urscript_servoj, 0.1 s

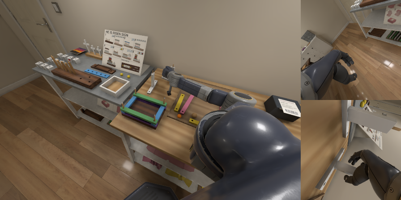R joints 73 72 -95 74 5 -33 2, 611 -587 69, 32 -86 -41, 94 35 -1, 44, tips 15 17 125, 24 76 125, 6 76 125, -10 40 65, -22 39 59. L joints 87 56 -49 118 58 -102 12, 385 410 144, 0 0 -100, -99 -17 0, 32, tips 15 -23 124, 23 -70 125, 7 -70 125, -10 -40 66, -22 -39 59. Torso joints 502. Base. Head -34 46. Camera 99 -46 544, 57 -39 -72, -56 -83 0
servoj([1.2770, 1.2595, -1.6542, 1.2912, 0.0848, -0.5836, 0.0415]) # right
rq_move(138) # right
set_thumb([0.015, 0.017, 0.125]) # right
set_index([0.024, 0.076, 0.125]) # right
set_middle([0.006, 0.076, 0.125]) # right
set_ring([-0.010, 0.040, 0.065]) # right
set_little([-0.022, 0.039, 0.059]) # right
servoj([1.5232, 0.9821, -0.8595, 2.0553, 1.0150, -1.7744, 0.2178]) # left
rq_move(171) # left
set_thumb([0.015, -0.023, 0.124]) # left
set_index([0.023, -0.070, 0.125]) # left
set_middle([0.007, -0.070, 0.125]) # left
set_ring([-0.010, -0.040, 0.066]) # left
set_little([-0.022, -0.039, 0.059]) # left
set_torso([0.502])
set_base([0.000, 0.000, 0.0000])
set_head([-0.6001, 0.8043])

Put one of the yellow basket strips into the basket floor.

servoj([1.2796, 1.2592, -1.6542, 1.3000, 0.0843, -0.5899, 0.0413]) # right
set_ring([-0.010, 0.040, 0.066]) # right
set_little([-0.021, 0.039, 0.059]) # right
rq_move(169) # left
set_middle([0.006, -0.071, 0.125]) # left
set_little([-0.021, -0.039, 0.058]) # left
set_base([0.000, 0.000, 0.0002])
